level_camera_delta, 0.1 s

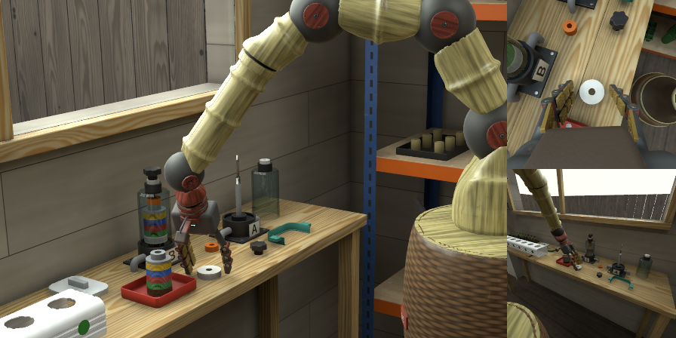R -116 664 1726, 12 89 44, 96 1 -27, 76. Base. Camera 695, -1 25 97, 100 2 0

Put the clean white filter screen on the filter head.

R500500500500500500464 B500500500
